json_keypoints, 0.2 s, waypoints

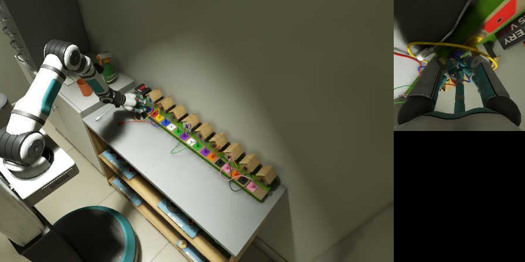R 701 156 58, 72 -27 -64, 61 -20 76, 12, tips 0 -13 147, 13 -4 147, 8 12 148, -7 13 147, -13 -4 146. Base. Camera 15 -776 1203, 51 39 -77, 66 -75 6
{"arm": {"points": [615.4, 188.2, 135.8, 691.4, 159.3, 46.0, 711.3, 152.8, 70.8], "thumb": [0.0, -13.4, 146.8], "index": [12.8, -4.0, 146.7], "middle": [8.2, 12.3, 147.5], "ring": [-7.3, 12.6, 147.5], "little": [-12.6, -4.2, 146.4]}, "base": [0.0, 0.0, 0.000]}

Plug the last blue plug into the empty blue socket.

{"arm": {"points": [616.0, 186.6, 130.1, 692.8, 156.7, 42.3, 705.5, 152.5, 57.2], "thumb": [0.0, -13.3, 146.8], "index": [13.1, -3.8, 146.3], "middle": [3.9, 6.0, 143.3], "ring": [-4.4, 5.4, 144.3], "little": [-12.2, -4.2, 146.1]}, "base": [0.0, -0.2, 0.000]}
